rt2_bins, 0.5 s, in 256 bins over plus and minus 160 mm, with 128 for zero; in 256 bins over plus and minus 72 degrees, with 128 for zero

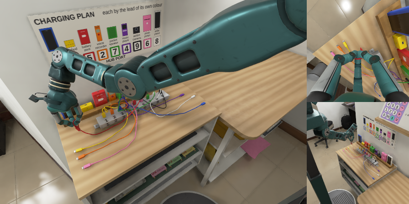R 522 307 114, 1 -1 -100, 45 -89 2, 0, tips 0 -7 155, 5 3 155, -7 4 154. Base. Camera 10 283 592, 61 -42 -67, -55 -83 1

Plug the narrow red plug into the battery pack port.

0 128 132 126 129 129 126 249 128 128 128 128 128 128 128 128 128 128 128 128
